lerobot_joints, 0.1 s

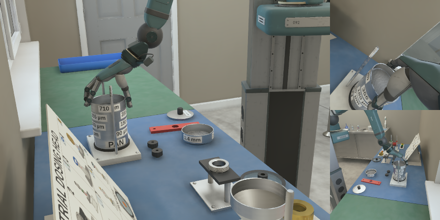R joints 76 57 103 -24 3, 221 -575 154, 6 -10 -99, 20 -97 11, 96, tips 15 -14 122, 22 113 121, 3 108 124. Torso joints 830. Base. Camera 1243 -325 494, -94 -8 -33, -7 100 -4
{"j1.pos": 76.0, "j2.pos": 56.9, "j3.pos": 103.2, "j4.pos": -23.5, "j5.pos": 3.3, "grip.pos": 100, "thumb_x.pos": 15.2, "thumb_y.pos": -13.9, "thumb_z.pos": 122.1, "index_x.pos": 22.0, "index_y.pos": 112.8, "index_z.pos": 121.3, "middle_x.pos": 3.5, "middle_y.pos": 108.5, "middle_z.pos": 123.8, "t1.pos": 829.9, "forward.pos": 0.0, "left.pos": 0.0, "turn_left.pos": 0.0}

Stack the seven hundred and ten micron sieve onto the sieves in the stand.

{"j1.pos": 76.0, "j2.pos": 57.0, "j3.pos": 103.2, "j4.pos": -23.3, "j5.pos": 3.3, "grip.pos": 100, "thumb_x.pos": 15.1, "thumb_y.pos": -21.2, "thumb_z.pos": 118.0, "index_x.pos": 21.0, "index_y.pos": 119.6, "index_z.pos": 114.6, "middle_x.pos": 4.0, "middle_y.pos": 113.3, "middle_z.pos": 121.2, "t1.pos": 829.8, "forward.pos": 0.0, "left.pos": 0.0, "turn_left.pos": 0.0}
